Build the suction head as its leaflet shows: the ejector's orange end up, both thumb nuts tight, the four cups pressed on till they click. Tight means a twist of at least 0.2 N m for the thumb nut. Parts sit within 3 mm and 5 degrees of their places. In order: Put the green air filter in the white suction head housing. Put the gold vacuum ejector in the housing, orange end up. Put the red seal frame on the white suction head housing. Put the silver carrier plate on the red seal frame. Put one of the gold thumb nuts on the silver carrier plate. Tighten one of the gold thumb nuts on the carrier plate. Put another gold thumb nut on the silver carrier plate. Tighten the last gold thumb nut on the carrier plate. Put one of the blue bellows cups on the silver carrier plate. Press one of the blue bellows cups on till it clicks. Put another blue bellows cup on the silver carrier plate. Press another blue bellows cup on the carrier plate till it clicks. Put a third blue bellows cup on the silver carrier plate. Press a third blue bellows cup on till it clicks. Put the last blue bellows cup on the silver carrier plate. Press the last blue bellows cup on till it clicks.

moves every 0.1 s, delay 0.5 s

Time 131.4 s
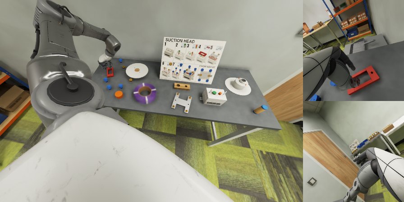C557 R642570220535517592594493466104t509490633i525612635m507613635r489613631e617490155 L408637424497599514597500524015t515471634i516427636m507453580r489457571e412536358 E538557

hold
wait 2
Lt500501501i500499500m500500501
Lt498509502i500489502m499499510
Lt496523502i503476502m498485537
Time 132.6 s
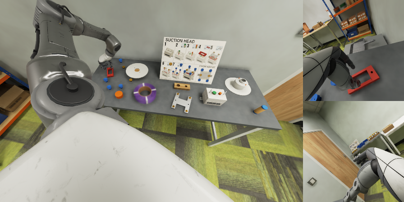C557 R642570220535517592594493466104t509490633i525612635m507613635r489613631e617490155 L408637424497599514597500524041t512486636i518410638m505448605r489457571e412536358 E538557

L500503499t501494501i500502500m500505500
L500510499t502490501i500505500m500510500
L500516500t502488501i500508500m500511500
L500519501t502489500i500505499m500510500
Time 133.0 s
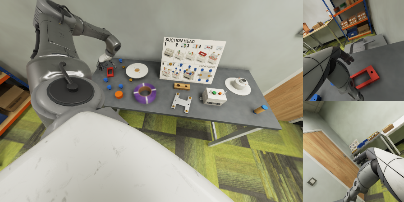C557 R642570220535517592594493466104t509490633i525612635m507613635r489613631e617490155 L408637424497599514597500524102t509509633i525390636m506391636r489457571e412536358 E538557

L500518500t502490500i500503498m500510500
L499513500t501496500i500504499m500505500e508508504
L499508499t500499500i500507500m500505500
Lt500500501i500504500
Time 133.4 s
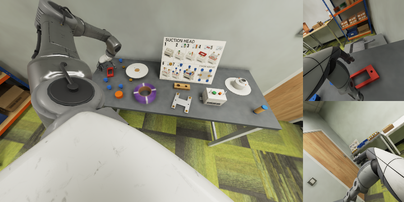C557 R642570220535517592594493466104t509490633i525612635m507613635r489613631e617490155 L408640424497599513597500524091t510502634i525396637m507395636r489457571e413538359 E538557

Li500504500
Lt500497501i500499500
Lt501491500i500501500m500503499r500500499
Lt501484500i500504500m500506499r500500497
